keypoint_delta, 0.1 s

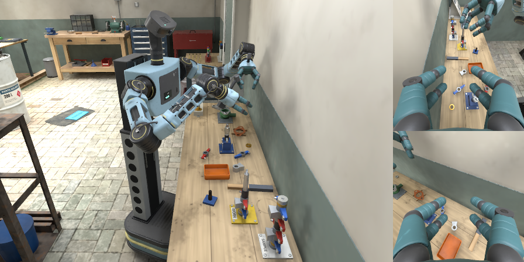R 190 444 1062, 69 60 40, 49 2 -87, 42, tips 19 -29 131, 19 29 131, -19 29 131, -19 -29 131. L 246 419 1280, -6 62 -79, -100 0 7, 43, tips 19 29 131, 19 -30 131, -19 -30 131, -19 30 131. Base. Camera 800, -1 46 89, 100 1 0

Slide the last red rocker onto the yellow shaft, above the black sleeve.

R459557505461493536491495547t500500500i500501500m500501500r500500500 L499500499496499501505499500t500500500i500500500m500499500r500500500
